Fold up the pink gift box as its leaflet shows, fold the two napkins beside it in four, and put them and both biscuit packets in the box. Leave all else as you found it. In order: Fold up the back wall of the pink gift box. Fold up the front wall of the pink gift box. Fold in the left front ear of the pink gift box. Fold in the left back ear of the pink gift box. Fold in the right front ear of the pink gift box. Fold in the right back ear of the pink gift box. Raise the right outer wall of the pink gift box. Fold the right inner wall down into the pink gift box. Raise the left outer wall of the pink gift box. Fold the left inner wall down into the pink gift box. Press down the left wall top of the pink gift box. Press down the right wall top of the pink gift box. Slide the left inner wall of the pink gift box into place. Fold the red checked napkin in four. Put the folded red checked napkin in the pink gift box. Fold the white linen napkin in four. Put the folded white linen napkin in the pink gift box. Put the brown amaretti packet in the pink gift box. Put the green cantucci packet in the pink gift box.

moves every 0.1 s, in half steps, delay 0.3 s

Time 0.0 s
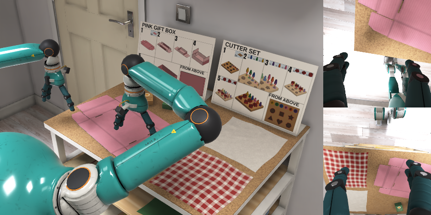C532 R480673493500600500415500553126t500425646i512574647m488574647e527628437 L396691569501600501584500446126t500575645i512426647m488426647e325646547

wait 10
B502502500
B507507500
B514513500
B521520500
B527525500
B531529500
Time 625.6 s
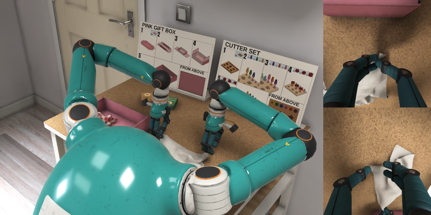C532 R546703512498600502443500418028t500477645i512522646m488522647e599660459 L500708540500600499562500578000t500504642i512494645m488494645e430634562

R489504504500500498500
hold
hold
R500500500
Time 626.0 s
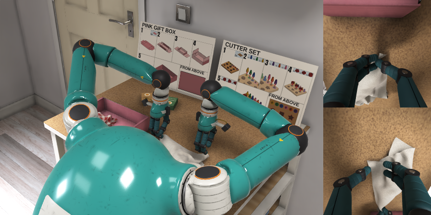C532 R540705514500600500444500417028t500477645i512521646m488522647e595660464 L500708540500600499562500578000t500504642i512494645m488494645e430634562

hold
R498500502 L496498503
R496500503 L495496505
R496500503 L493494505
R495500505 L491492508
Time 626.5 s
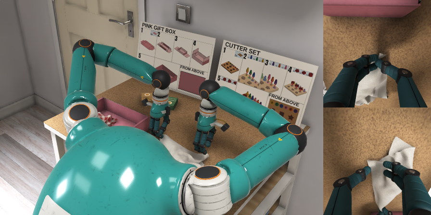C532 R540705515500600500443500418028t500477645i512521646m488522647e595660465 L500708540500600499562500578000t500504642i512494645m488494645e430634562

R493500505 L490490510
R493500505 L490490510
R493500505 L488490511
R491500508 L486490513
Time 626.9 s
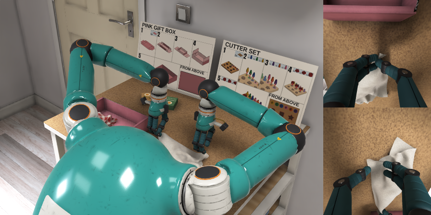C532 R539705515500600500443500418028t500477645i512521646m488522647e594660466 L498707541500600499562500578000t500504642i512494645m488494645e428634562

R491500508 L486488513
R491500506 L486488513
R491500506 L488488513
R493500505 L488490511
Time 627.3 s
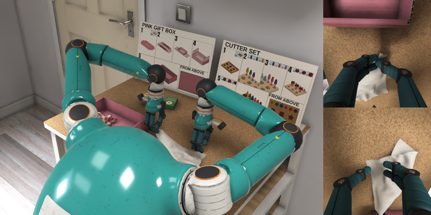C532 R537705517500600500443500418028t500477645i512521646m488522647e593660468 L495705544500600499562500578000t500504642i512494645m488494645e424634561

R495500505 L490492510
R495500505 L491492508
R495500505 L493494507
R496500503 L495496505
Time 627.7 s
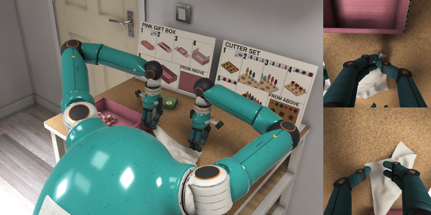C532 R536705518500600500443500418028t500477645i512521646m488522647e591660469 L492702546500600499562500578000t500504642i512494645m488494645e420633560

L496496503
R498500500
L500500500
hold
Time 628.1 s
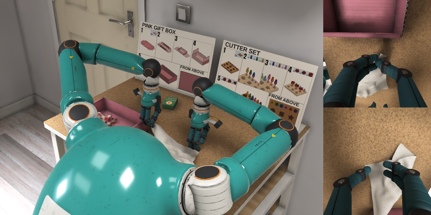C532 R535705519500600500443500417028t500477645i512521646m488522647e590660470 L491701548500600499562500578000t500504642i512494645m488494645e418634560

R500502502500498500500
R494510509500492500500e495498505
R487520517500486500500
R482524524500484500500
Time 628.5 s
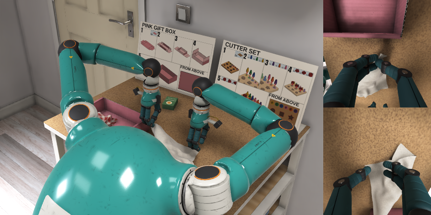C532 R535705519500600500444500417028t500477645i512521646m488522647e590660470 L491701548500600500562500578000t500504642i512494645m488494645e417633559

R480528524500484500500
R482528522500490500500
R485530519
R490528512
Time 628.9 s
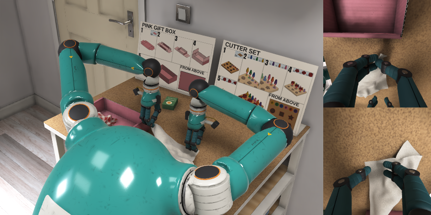C532 R532709523500600500452500412028t500477645i512521646m488522647e587661473 L491701548500600499562500578000t500504642i512494645m488494645e418633559

R496522503
R500516500
R500510500
R500506500
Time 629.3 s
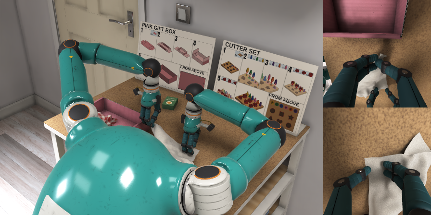C532 R529715526500600499455500411028t500477645i512521646m488522647e584665476 L491701548500600499562500578000t500504642i512494645m488494645e418633559

hold
hold
hold
hold
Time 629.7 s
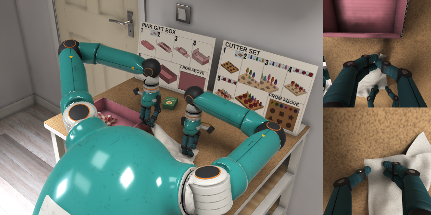C532 R529717526500600500455500411028t500477645i512521646m488522647e584666476 L491701548500600500562500578000t500504642i512494645m488494645e418633559

R500504500
R500510500
R500514498
R500512500
hold
R500508500i500501501
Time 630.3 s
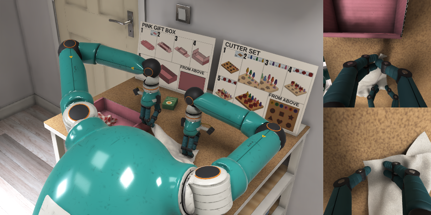C532 R529718526500600500455500411027t500477645i512521646m488522646e584667476 L491701548500600500562500578000t500504642i512494645m488494645e417633559

hold
L500500502
Rm500500501
R500506500t500500501
hold
Ri500502501
Ri500502500
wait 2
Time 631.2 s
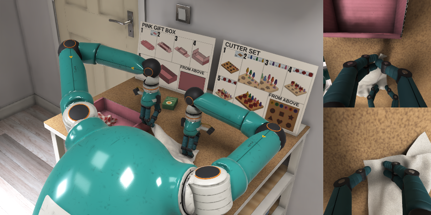C532 R529718526500600500455500411028t500477646i512522647m488522647e584667476 L491701548500600500562500578000t500504642i512494645m488494645e418633559

R500508498
Rt500499500
hold
R500508500t500502500i500499500m500498500
Rt500505500i500495500m500495500
hold
Rt500506500i500495500m500495500
Rt500501500i500495500m500495500
Ri500495500m500495500
Rt500500499i500495500m500495500
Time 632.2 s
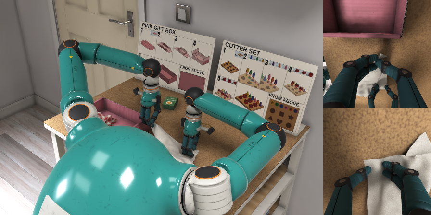C532 R529718526500600500455500411024t500478646i512519647m488519647e584667476 L491701548500600500562500578000t500504642i512494645m488494645e417633559

R500506498i500495500m500495500
R500506498i500495500m500495500
Ri500495500m500495500
R500508500i500494500m500495500
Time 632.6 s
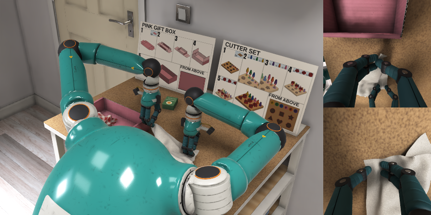C532 R529718526500600501455501411019t500478646i512514647m488514647e584667476 L491701548500600500562500578000t500504642i512494645m488494645e417633559

Ri500494500m500494500
Ri500499499m500494500
Rm500494500
Rm500494499
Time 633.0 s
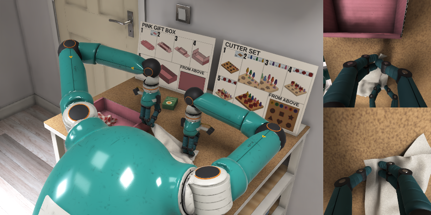C532 R529718526500600500455500411014t500479645i512510647m488509647e584667476 L491701548500600500562500578000t500504642i512494645m488494645e417633559

R502506502t500504499i500495499m500497498
Rt500510497i500490497m500493497
R500506500t500516494i500486494m500490494
R500506498t500515494i500489495m500490495
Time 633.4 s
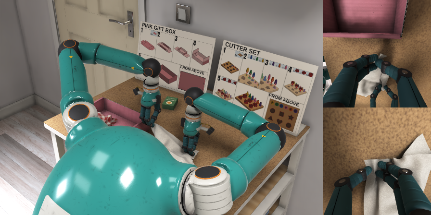C532 R529718526500600500455500411009t500479645i512509646m488503646e584667476 L491701548500600500562500578000t500504642i512494645m488494645e417633559

Ri500492497m500492496
R500506500
hold
Rt500511496m500492496
R500508498
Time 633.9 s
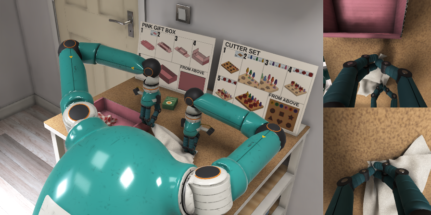C532 R529719526500600500455500411000t500487643i512500644m488498644e584667476 L491701548500600500562500578000t500504642i512494645m488494645e417633559

hold
hold
Rm500491496
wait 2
Ri500493496
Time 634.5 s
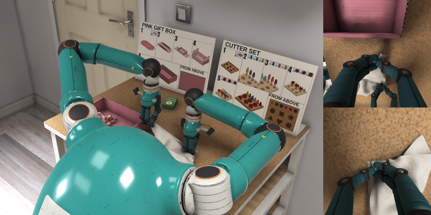C532 R529719526500600500455501411000t500487643i512500644m488498644e584667476 L491701548500600500562500578000t500504642i512494645m488494645e417633559

R500506500
hold
R500508500
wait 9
R500502498 L500498500
R500496498 L500496500
R500490500t500512495 L502494502
R500486500i500492497 L502494502
R500484500 L502494500
R500482500 L502494500
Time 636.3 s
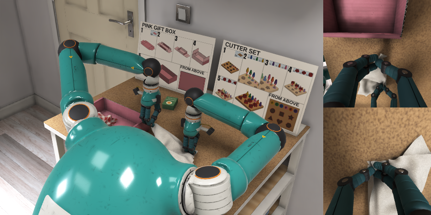C532 R529718526500600500455500411000t500487643i512500644m488498644e584667476 L491701548500600500562500578000t500504642i512494645m488494645e417633559

R500478500i500492496m500490495 L502492502
R502476500500504500500 L504490501
R502476500500506500500t500512495 L504490501
R502474500500506500500 L504490501
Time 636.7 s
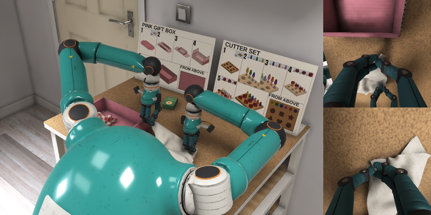C532 R529715526500600500455500411000t500487643i512499644m488498644e584665476 L492699548500600499562500578000t500504642i512494645m488494645e418633559

R504472497500506500500 L505490503
R505472495500506500500i500492496 L507490503
R507472495500506500500 L507490503
R507470495500506500500 L507490503
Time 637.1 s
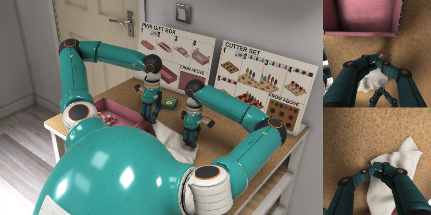C532 R529709526500600500452500412000t500487643i512499644m488498645e584663476 L492697548500600500562500578000t500504642i512494645m488494645e418632559

R507472495500506500500 L507490503
R509474492500506500500e507472493 L507490503
R509476492e508464488 L507492505e505492497
R509476494500504500500e506470491 L507492505
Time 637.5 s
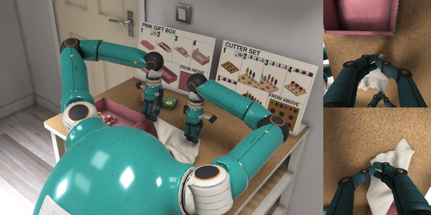C532 R531703525500600500448500415000t500488643i512499644m488498645e585659475 L494695549500600499562500578000t500504642i512494645m488494645e419632559

R507480495500504500500e506480491 L507492503
R507484493498504500500e505486493 L505494503
R507484495500504500500 L505496503
R507486495500504500500 L504496501
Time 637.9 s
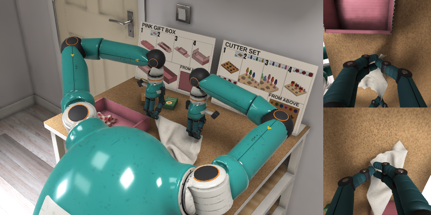C532 R532698523500600500445500417000t500488643i512499644m488498645e587653473 L495693550500600499562500578000t500504642i512494645m488494645e421630559

R505486495 L504496501
R505490495500502500500 L505496503
hold
hold
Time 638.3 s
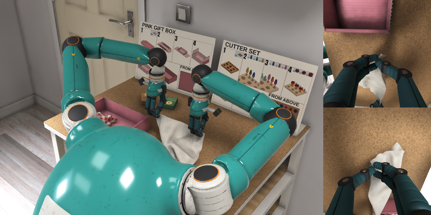C532 R534694522500600500442500418000t500488643i512499644m488498645e588651472 L496691550500600499562501578000t500504642i512494645m488494645e422630559

hold
hold
R504494499 L504496497
R507488496 L507490496
R509484496500502500500 L509486496
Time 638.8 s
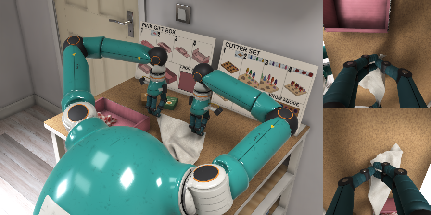C532 R535693521500600500442500419000t500488643i512499644m488498645e588650471 L497691551500600499562500578000t500504642i512494645m488494645e422629559

R509484496 L509486496
R509484496e506482491 L509486496
R509482496e505478487 L511484496
R511480496e505476487 L513482495e508490498
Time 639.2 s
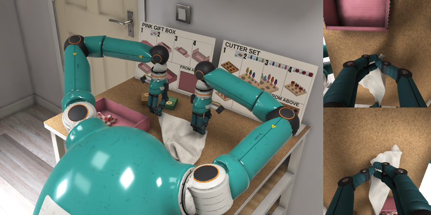C532 R536690521500600500441500419000t500488643i512499644m488498645e589649470 L498689550500600499562500578000t500504642i512494645m488494645e424629559

R513478495500502500500e505474485 L514480497e514494499
R515478495e505480487 L514480497e516494499
R517474495498502500500 L518476496
R519474494 L518474496
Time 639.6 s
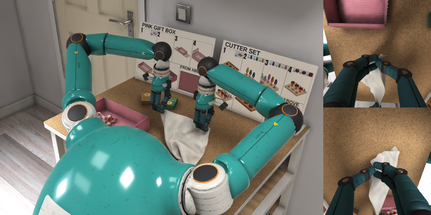C532 R539686520500600500441500419000t500488643i512499644m488498645e590645468 L501685549500600499562500578000t500504642i512494645m488494645e426627559

R520472496500502500500e503474485 L520474496
R522470496e504464479 L520472496
R522468496500502500500e504472481 L520472496
R522468496e505480483 L522470498502500500500
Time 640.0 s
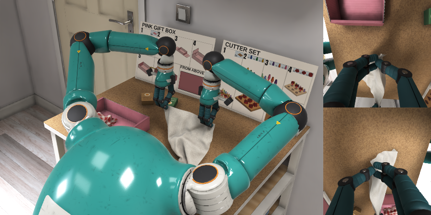C532 R542681518500600499440499420000t500488643i512499644m488498645e591641465 L505680548500600499562501578000t500504642i512494645m488494645e430625558

R524468495500502500500e505486485 L524470497
R524468495e501474484 L524468497
R524468497e500468480 L522470500
R522468498e499474484 L522470500
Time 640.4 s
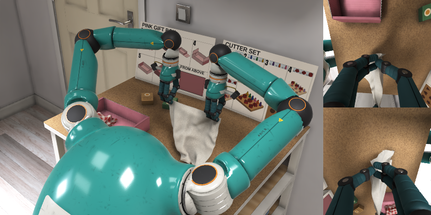C532 R547674518500600500439500421000t500488643i512499644m488498645e592635461 L509673548500600500562500578000t500504642i512494645m488494645e434622558

R522470500e500484488 L522472500
R525472501e497478486 L521472502
R523472502e495472485 L521474502
R521472502e496478489 L521476502
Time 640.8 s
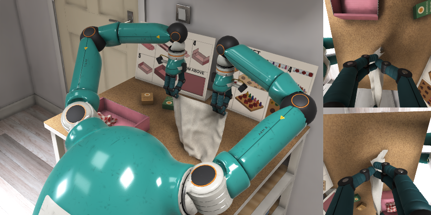C532 R552667517500600500438500421000t500488643i512499644m488498645e592629458 L514667547500600500562500578000t500504642i512494645m488494645e440620556

R520476500 L519478502
R521480502 L517478505
R517482503 L515482505
R515482503e495488495 L513482504
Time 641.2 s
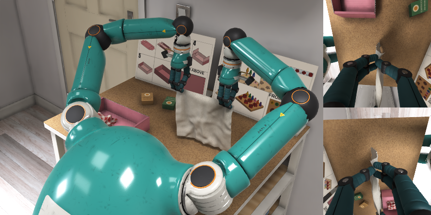C532 R557661517500600500438500421000t500488643i512499644m488498645e591625455 L519661548500600500562500578000t500504642i512494645m488494645e445617555

R515482503e495484493 L513484502
R515484503e495484493 L513484502
R513486502e495486495 L513486504
R511488502e495492497 L511490504
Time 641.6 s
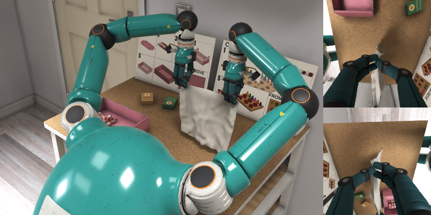C532 R561657518500600500438500421000t500488643i512499644m488498645e591623454 L522657548500600500562500578000t500504642i512494645m488494645e449616553

R511490502e497494496 L509490502
R506494501e498498502 L504492501
hold
hold
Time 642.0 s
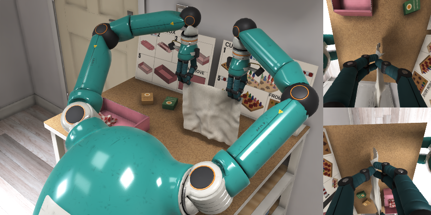C532 R563654518500600499438499421000t500488643i512499644m488498645e590620453 L524654549500600500562500578000t500504642i512494645m488494645e452615552

hold
R500500500
hold
hold
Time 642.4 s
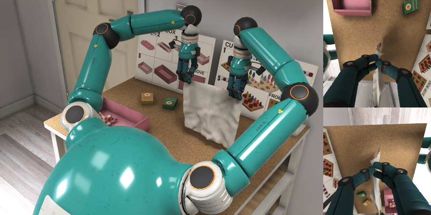C532 R564653518500600499438500421000t500488643i512499644m488498645e590620453 L525653549500600500562500578000t500504642i512494645m488494645e452615552

hold
hold
hold
hold
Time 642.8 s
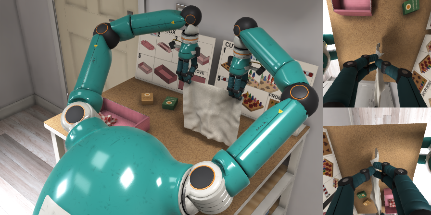C532 R564653518500600499438500421000t500488643i512499644m488498645e590620453 L525653549500600500562500578000t500504642i512494645m488494645e452615552

hold
hold
hold
hold
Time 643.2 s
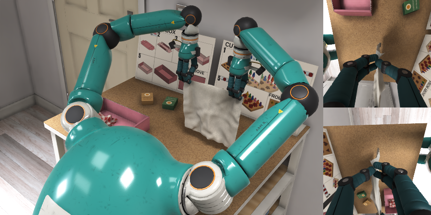C532 R564653518500600499438500421000t500488643i512499644m488498645e590620453 L525653549500600500562500578000t500504642i512494645m488494645e452615552

hold
hold
hold
hold
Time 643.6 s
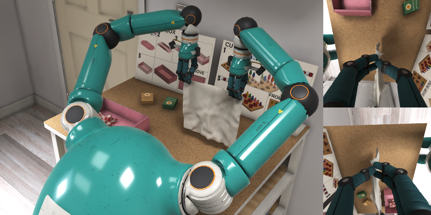C532 R564653518500600499438500421000t500488643i512499644m488498645e590620453 L525653549500600500562500578000t500504642i512494645m488494645e452615552

hold
hold
R500508500 L500508500
R500514500 L500516500
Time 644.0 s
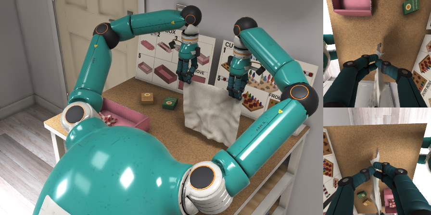C532 R564653518500600499438500421000t500488643i512499644m488498645e590620453 L525653549500600500562500578000t500504642i512494645m488494645e452615552

R500518498 L498518500
R498518498 L498518498
R497518496 L497518496
R497518495 L497518496
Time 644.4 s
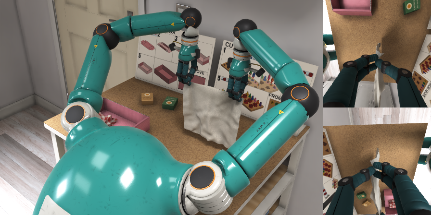C532 R564655518500600500438500421000t500488643i512499644m488498645e590621453 L525656549500600500562500578000t500504642i512494645m488494645e452615552

R495520495 L495518495
R495520495 L495520493
R495518493 L495520493
R494518491 L494518491
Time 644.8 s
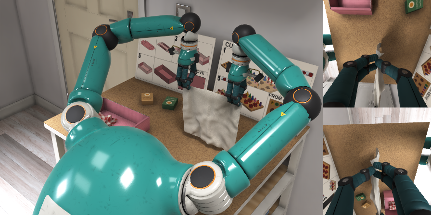C532 R563659517500600500438500421000t500488643i512499644m488498645e592623452 L524660548500600500562500578000t500504642i512494645m488494645e451617553

R492516489e504500491 L492514489
R489514488e506500489 L489514486
R484512483e506500489 L484512481
R481512477e507500486 L481512477
